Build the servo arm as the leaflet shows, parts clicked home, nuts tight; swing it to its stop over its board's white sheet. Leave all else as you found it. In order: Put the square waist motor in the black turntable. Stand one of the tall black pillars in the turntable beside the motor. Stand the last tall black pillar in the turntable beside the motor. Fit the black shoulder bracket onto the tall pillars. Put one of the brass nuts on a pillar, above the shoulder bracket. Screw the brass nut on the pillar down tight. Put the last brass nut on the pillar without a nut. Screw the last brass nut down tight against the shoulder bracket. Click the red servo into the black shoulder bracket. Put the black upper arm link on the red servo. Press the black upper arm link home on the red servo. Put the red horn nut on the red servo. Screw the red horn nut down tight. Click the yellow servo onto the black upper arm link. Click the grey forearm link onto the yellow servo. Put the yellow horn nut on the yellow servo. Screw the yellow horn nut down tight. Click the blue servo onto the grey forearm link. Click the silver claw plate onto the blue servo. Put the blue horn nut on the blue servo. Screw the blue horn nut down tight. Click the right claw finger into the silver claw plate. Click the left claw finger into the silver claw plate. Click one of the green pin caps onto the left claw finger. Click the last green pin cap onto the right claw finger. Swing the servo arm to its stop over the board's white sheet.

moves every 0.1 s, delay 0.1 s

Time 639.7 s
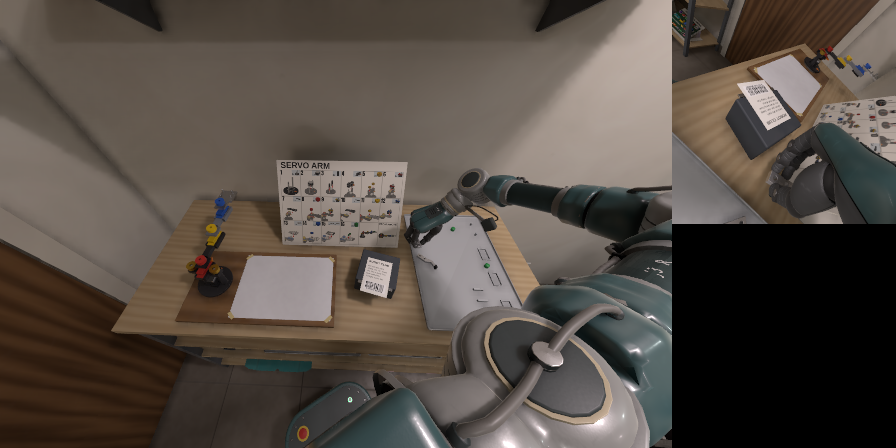C550 R561643352499600501401499484010t515533625i523557626m506558625r490542556l478542551e609558292 E471550

B523538500
R503501499500501500500t500512496r500501500 B516527500
R503500498 B508513499
hold
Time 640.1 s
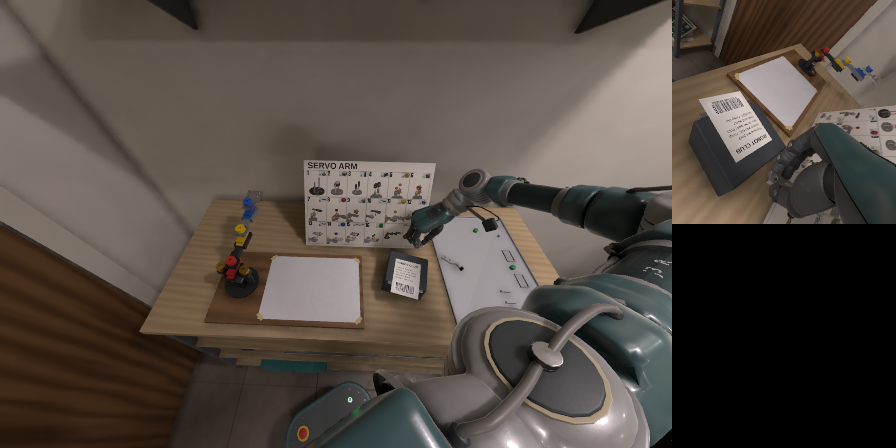C550 R563644352500600500401500485010t515533625i523557626m506558625r490542556l478542551e611558292 E471550

hold
hold
hold
hold
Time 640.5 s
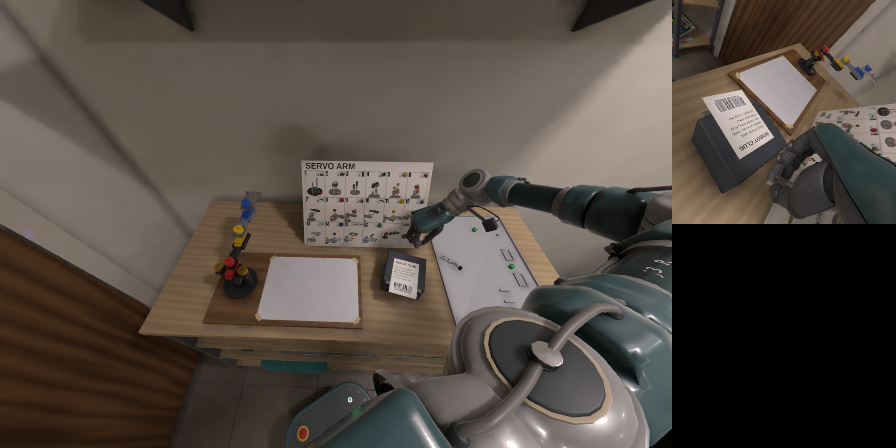C550 R562644352499600500401499485010t515533624i523557626m506558625r490543556l478542551e608558292 E471550

hold
hold
hold
R486494502500501500500
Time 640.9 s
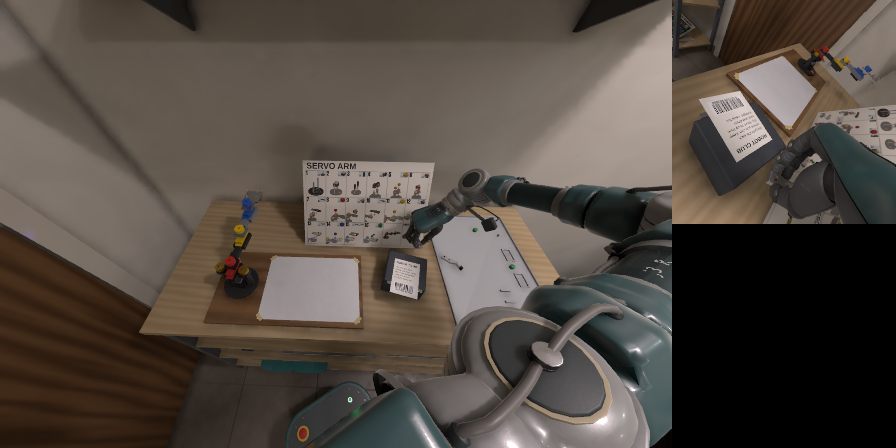C550 R562644353500600500401500485010t515533624i523557626m506558625r490543556l478542551e609558292 E471550

R470489506500502500500
R458486509499502500500
R453484511499503500500
R451483512500503500500
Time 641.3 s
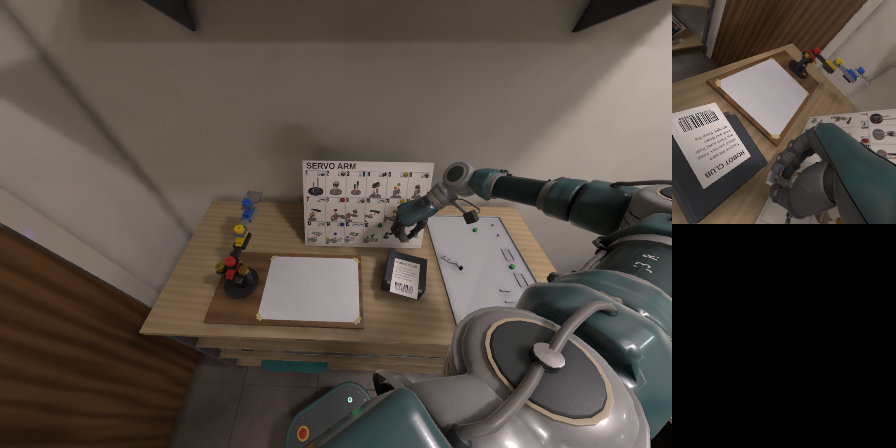C550 R548639356500600499401499488010t515533624i523557626m506558625r490543556l478542551e607559296 E471550

R451483512500503500500
R450483512499503500500
R449483511499503501500
R450484511499504501500
